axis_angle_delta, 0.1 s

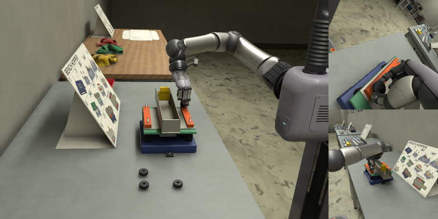R 411 -176 110, 0 -2 -100, -15 99 -2, 9, tips 11 25 104, 14 57 105, 6 36 59, -8 34 53. Base. Camera 617 876 522, -12 -92 -38, -99 11 4

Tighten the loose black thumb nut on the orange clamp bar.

position: 0.0 0.1 0.0; rotation: 0.01 0.00 -1.00 37.8; gripper: 0.0; thumb: 0.6 2.3 -0.8; index: 0.3 -2.4 -1.0; middle: 0.0 0.0 -0.2; ring: 0.0 0.0 -0.2
base: 0.0 0.0 0.0
